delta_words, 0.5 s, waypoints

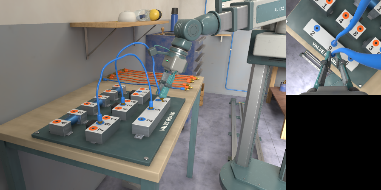R 67 250 717, -35 92 -14, -38 -1 92, 12. Base. Camera 355, 0 34 94, 100 0 0

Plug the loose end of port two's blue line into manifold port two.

R left 44 near 84 tipnear 6 cw 10 tipleft 18 close 12 B500500500
